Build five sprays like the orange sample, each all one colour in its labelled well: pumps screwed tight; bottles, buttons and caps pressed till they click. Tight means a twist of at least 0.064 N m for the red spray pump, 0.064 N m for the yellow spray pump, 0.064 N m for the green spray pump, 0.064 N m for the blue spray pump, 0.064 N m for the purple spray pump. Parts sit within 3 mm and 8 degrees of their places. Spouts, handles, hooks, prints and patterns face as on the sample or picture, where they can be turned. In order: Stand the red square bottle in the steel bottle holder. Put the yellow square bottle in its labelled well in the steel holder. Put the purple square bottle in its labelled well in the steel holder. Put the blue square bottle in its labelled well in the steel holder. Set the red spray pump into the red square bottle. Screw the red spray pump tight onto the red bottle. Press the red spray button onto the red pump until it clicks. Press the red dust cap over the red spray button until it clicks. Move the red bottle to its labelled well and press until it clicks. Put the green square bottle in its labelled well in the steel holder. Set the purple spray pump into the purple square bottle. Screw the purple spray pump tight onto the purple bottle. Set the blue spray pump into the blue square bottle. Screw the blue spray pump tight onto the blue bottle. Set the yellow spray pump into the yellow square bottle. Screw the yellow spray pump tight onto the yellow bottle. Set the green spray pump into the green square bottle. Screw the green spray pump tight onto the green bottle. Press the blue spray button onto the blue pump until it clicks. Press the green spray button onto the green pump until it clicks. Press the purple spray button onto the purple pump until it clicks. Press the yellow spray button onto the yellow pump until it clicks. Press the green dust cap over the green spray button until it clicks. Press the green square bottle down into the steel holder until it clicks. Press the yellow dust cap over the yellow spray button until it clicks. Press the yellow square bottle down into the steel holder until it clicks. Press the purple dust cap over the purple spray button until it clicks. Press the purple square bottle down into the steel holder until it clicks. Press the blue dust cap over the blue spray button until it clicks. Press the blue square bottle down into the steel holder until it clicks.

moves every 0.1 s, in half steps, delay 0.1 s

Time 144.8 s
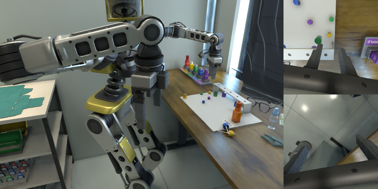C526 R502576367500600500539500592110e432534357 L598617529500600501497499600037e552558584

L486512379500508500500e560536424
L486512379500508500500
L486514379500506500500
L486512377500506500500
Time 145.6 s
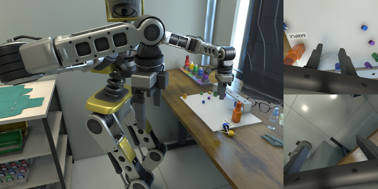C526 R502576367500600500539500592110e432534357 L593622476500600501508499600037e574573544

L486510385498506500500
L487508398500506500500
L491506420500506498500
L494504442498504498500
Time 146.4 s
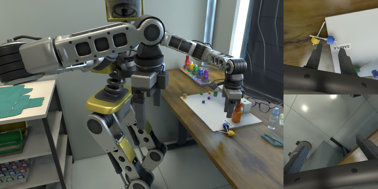C526 R502576367500600500539500592110e432534357 L589624442500600500514499599037e575574513

L502520502
L502538502500502500500
L500548500
L500546500
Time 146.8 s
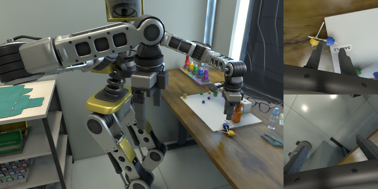C526 R502576367500600500539500592110e432534357 L589628443500600500515500599037e574575513

L500542500
L498534500
L500518500
hold
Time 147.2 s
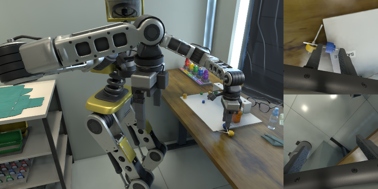C526 R502576367500600500539500592110e432534357 L589637443500600500515500599037e573579513

hold
L500500500500500500463
hold
hold
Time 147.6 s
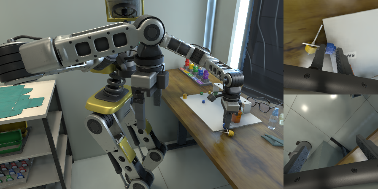C526 R502576367500600500539500592110e432534357 L589638442500600500515500599020e572579512

hold
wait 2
L498478504500494500500
L496460512500482500500
L493464528500460500500e503502530
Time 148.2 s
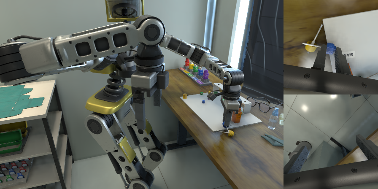C526 R502576367500600500539500592110e432534357 L589635443501600500512500599020e573578513

L491482544500436502500
L488498554500422502500
L486504558500418500500
L484508556500420500500
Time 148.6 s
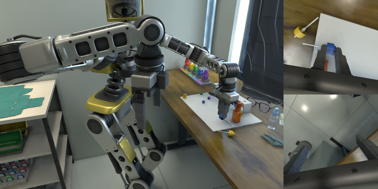C526 R502576367500600500539500592110e432534357 L587632453500600500464500593020e573580522

L486508552500426500500
L491514538500444500500
L495520524500466500500
L498524510500484500500
